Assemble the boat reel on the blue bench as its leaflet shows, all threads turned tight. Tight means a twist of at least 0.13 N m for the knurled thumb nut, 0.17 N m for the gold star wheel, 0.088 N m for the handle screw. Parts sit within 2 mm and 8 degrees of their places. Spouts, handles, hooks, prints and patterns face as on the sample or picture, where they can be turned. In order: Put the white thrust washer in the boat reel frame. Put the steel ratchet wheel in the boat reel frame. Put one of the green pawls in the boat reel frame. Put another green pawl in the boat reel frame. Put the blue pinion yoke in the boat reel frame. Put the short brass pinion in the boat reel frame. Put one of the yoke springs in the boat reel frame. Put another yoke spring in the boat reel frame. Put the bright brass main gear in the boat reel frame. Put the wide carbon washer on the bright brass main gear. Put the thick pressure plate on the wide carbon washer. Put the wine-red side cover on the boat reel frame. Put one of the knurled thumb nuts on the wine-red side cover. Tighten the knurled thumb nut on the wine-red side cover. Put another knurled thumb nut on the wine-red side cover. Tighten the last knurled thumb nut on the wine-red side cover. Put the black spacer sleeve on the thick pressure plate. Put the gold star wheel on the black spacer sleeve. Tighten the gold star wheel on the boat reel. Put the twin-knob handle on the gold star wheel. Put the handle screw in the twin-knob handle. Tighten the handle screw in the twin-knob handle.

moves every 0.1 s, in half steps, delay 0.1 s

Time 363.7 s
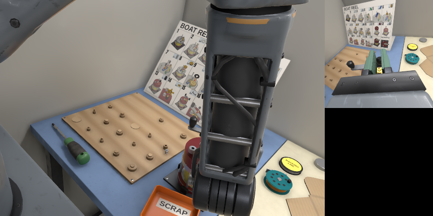C532 R543572348532516593594500467014e503482298

R518494481513534493500
R516494482511532493500
R512498483509528494500
R511504485507524494500
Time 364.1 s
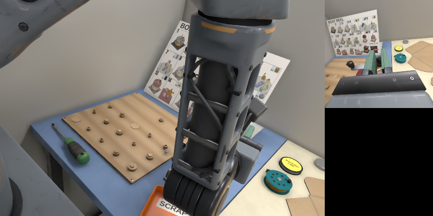C532 R547571344556506582583500444014e504484300

R506510490505514497500
R503514497503506497500
R502510500
hold
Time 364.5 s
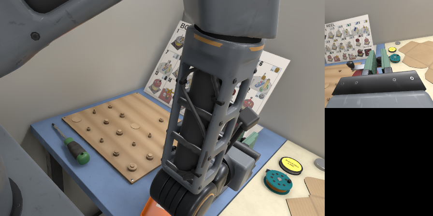C532 R549572342568500573573500432014e507488303

hold
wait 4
R500502500
R498506500500502500500
R498508500
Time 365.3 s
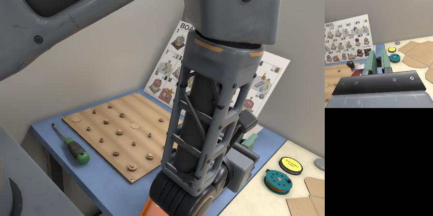C532 R549573342568500573573500432014e507488303

R498508500
R498510500
R498512500
R500510500
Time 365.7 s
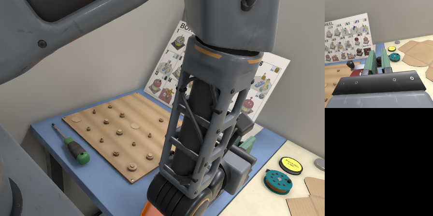C532 R549575342569500573573500431014e508490304

R500510500
R500510500
R500510500
R500508500
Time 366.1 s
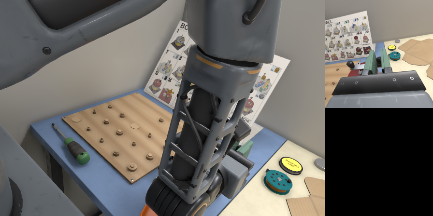C532 R549577342569500573573500431014e510492304

R500508500
hold
hold
R500500500
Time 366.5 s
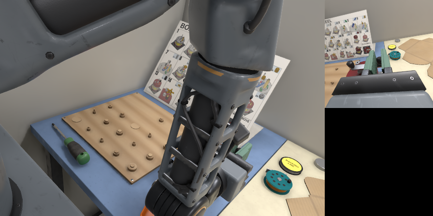C532 R549579342569500573573500431014e511494304

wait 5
R500500498500500500510
hold
hold
hold
hold
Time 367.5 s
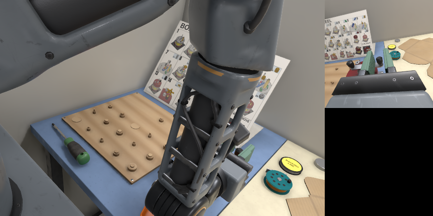C532 R549579342569500573573500431025e511494304

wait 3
R500490500
R500476502
R497458503497498503500
R495448507493496506497
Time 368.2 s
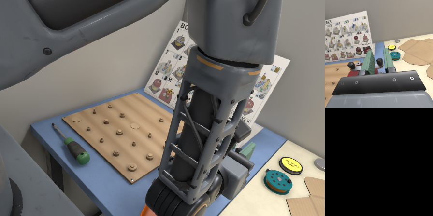C532 R549577342569500573573500431024e509492304

R489464513488490511500
R482490520481484517500
R479504525476482520500
R477506526474480520500
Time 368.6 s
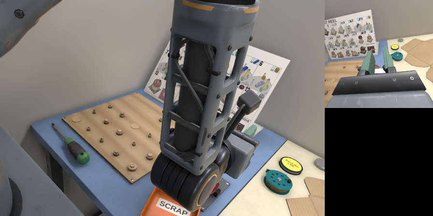C532 R546569344563512577577500437023e500480302

R475506524473480518500
R477508524473482518500
R477508524471482517500
R477506524471480515500
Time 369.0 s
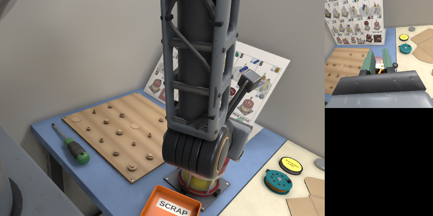C532 R541571350548536580586500448021e491472302

R476506522471480515500
R476506522471480515500
R476508522470480513500
R476508522470480513500
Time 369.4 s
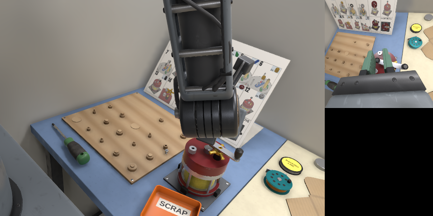C532 R536572355531558575593500462021e483468303

R474506520470480511500
R475506518469482509500
R475506518469482509500
R475506518467480508500
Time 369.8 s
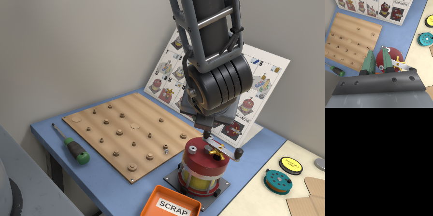C532 R531574358517574565597500474021e479466306

R477506517466480506500
R477506517466480506500
R477506516466482506500
R478504513466482504500
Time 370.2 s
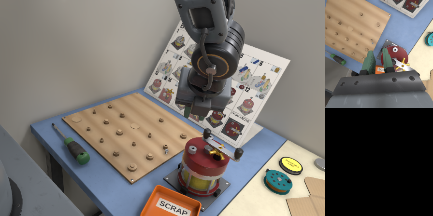C532 R526575363504590544600500491021e477466310

R480504513467482501500
R481504515467482499500
R481504517467480497500
R481508515469482497500
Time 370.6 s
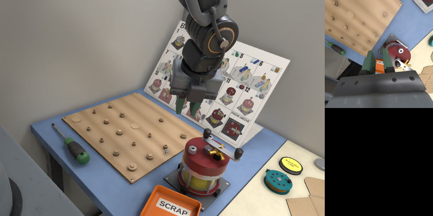C532 R522576366499597524600500503021e476468316

R484538512475486498500
R492570508481488498500
R497594505489494498500
R498598502
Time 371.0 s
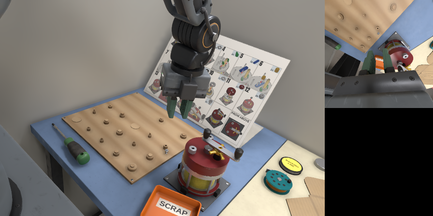C532 R518584369500600501599500517021e478473325

R498588500
R500570500
R500548500
R500528500
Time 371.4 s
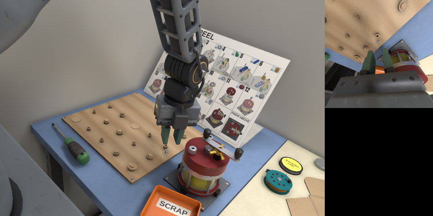C532 R518603370500600500598500517021e485483333

R500512500
hold
hold
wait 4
R500504500
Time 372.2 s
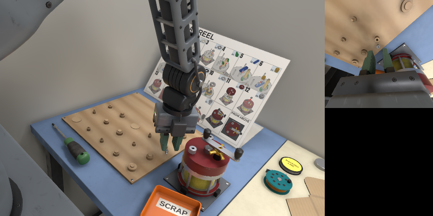C532 R518607370500600500599500517021e487485335

R500510500
R500518500
R500522498
R502522500
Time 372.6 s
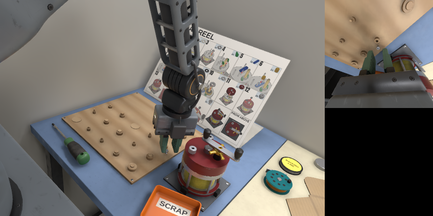C532 R518608370500600500599500517021e487487336

R502518500
R500512500
R500506500
hold
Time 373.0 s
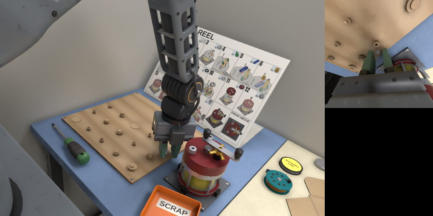C532 R518613369500600500599500517021e489490337

hold
R500500500500498500485
hold
hold
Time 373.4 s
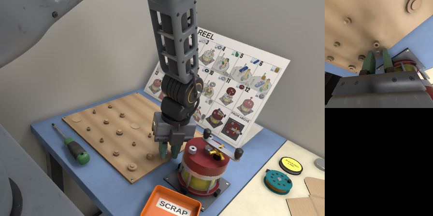C532 R518613369500600500598500518021e489490337

hold
hold
hold
hold
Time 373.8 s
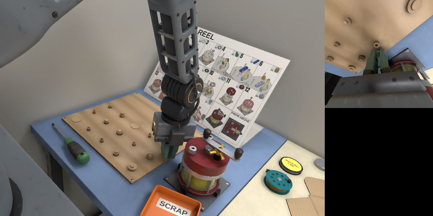C532 R518613369500600500598500518009e489490337

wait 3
R500490500
R500478500
R500460500
R500442500
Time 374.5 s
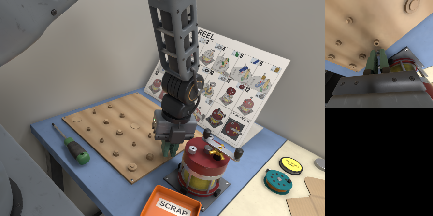C532 R518611369500600500598500518009e488488336

R498424498
R500410498
R502402498
R505406495498496500500
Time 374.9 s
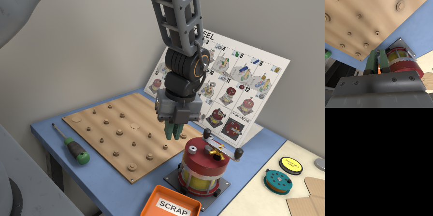C532 R518595369500600500598499518009e482478330

R518426481498484500500
R534450468500472502500
R543472462500468502500
R544484461500466500500
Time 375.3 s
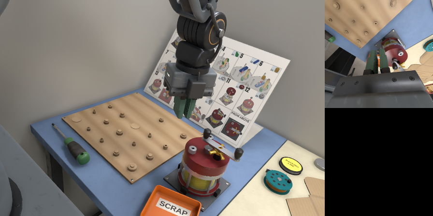C532 R522578366500600500596500529009e477471321

R544488459500464500500
R544488459500466500500
R544486459500466498500
R542488460500464498500
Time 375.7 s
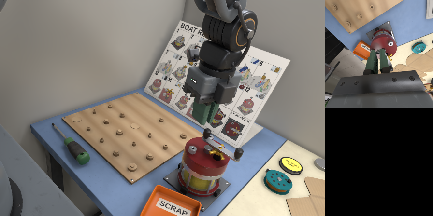C532 R532575357500600500585500553009e480470317

R540488460500466500500
R539494464498470500500
R531512472498476500500
R518528481500484500500
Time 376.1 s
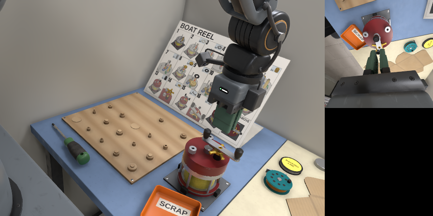C532 R541573348500600500569500573009e484471313

R508528492
R503522497500498500500
R500512500
hold
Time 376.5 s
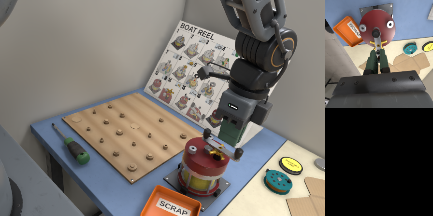C532 R543578346499600500563500578009e487473313

hold
hold
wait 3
R500502500
R500504500
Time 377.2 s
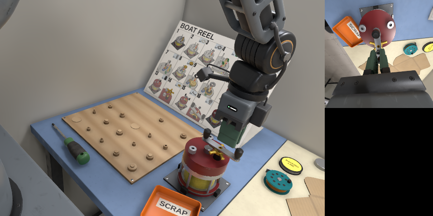C532 R543579346500600500563500578009e487473314

R500508502
R500510502
R500510500500500498500
R500510500
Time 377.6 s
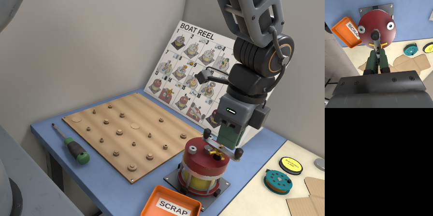C532 R543580346500600500563500578009e488474314

R500510500
R502508500
R502508500
R500510500
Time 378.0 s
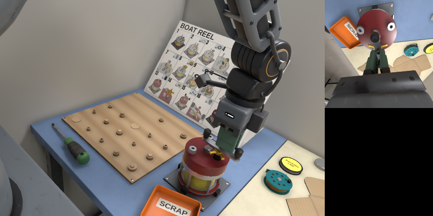C532 R543583346500600500563500578009e489475315

R500510500
R500508500
R500504500
hold
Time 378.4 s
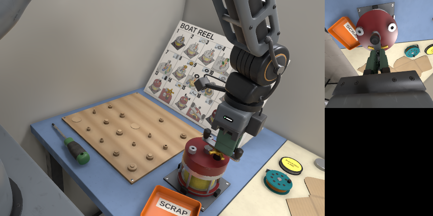C532 R543584346500600500563500578009e490475315

hold
R500500502500500500506
hold
hold
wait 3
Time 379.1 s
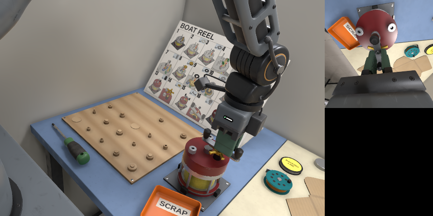C532 R543584346500600500563500578015e490476315

R497500503
R490500509
R488500509500500500492
R493500504
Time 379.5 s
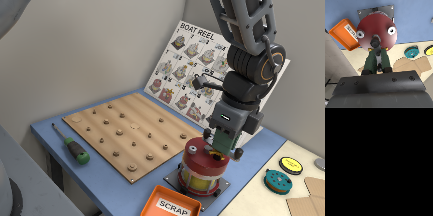C532 R542584347500600500563500578015e489475316

hold
hold
hold
hold
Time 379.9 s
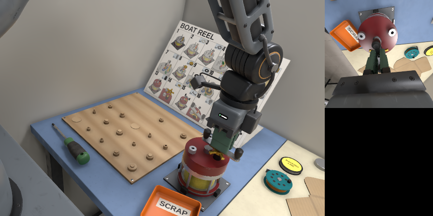C532 R541584347500600500563500578009e489475316

R500500502500520500500
R500500502500556500497
R500500502500582500500
R500500502500590500500
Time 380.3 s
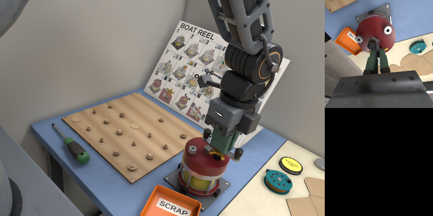C532 R541584347500600499582500558009e489475316

R500500502500592500500
R500500502500592500500
R500500502500592500500
R500500502502592500500
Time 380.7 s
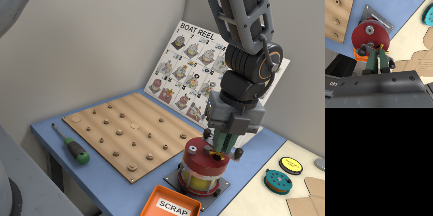C532 R541584347500600499600500493009e489475316

R502500502502590500500
R502500502500590500500
R502500502500572498505
R502500502500534498500
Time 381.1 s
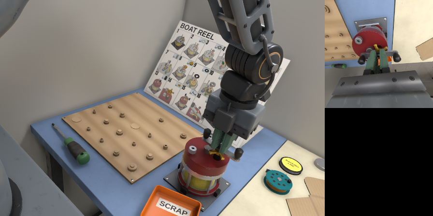C532 R541584347500600499574500433009e489475316

R502500502500508500500
hold
R500502500
R500506500
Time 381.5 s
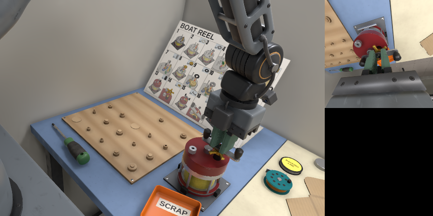C532 R541585348500600499568500427014e489475316

R500506500
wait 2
R500498500
R500494500
R500492500
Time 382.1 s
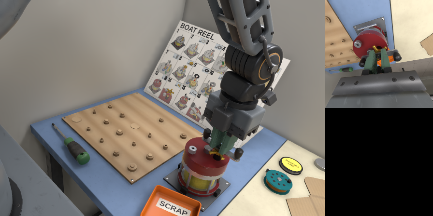C532 R541585348500600500568500427014e489475316

R500496500500494500500
R500500500500458500500
R500500500500418500500
R500500500500400500500
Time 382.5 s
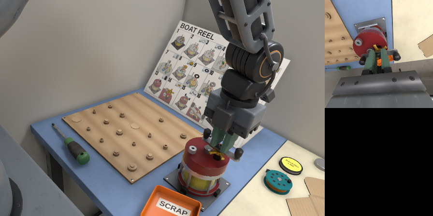C532 R541584348500600500577500436014e489475316

R500500500500396500500
R500500500500396500500
R500500500500398500500
R500500500500398500500
